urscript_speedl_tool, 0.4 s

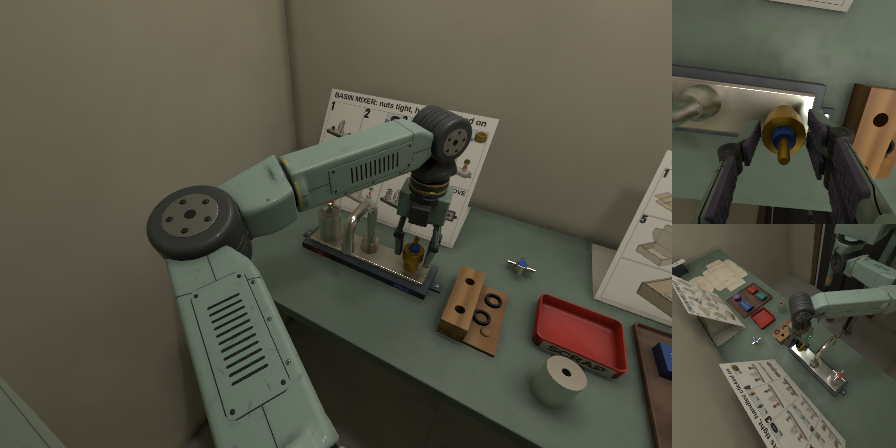R 157 444 455, 0 100 0, 91 0 -41, 48. Base. Head 31 40. Camera 524, 0 64 77, 100 0 0

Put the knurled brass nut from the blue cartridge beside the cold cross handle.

speedl(in_tool([0.000, 0.000, 0.000, -0.01, 0.00, 2.01]), a=5)
rq_move(153)
set_base([0.000, 0.000, 0.000])
set_head([0.00, 0.00])
